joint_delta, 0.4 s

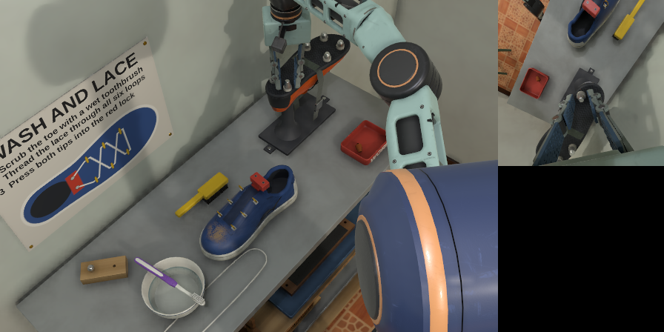R joints 47 69 65 46 -58 87 32, 632 -294 221, 0 1 -100, 61 79 1, 29. Torso joints 392. Base. Camera -73 336 1132, 50 -35 -79, -65 -76 -7

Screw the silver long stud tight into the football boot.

R596409549675500435573513 B500500500
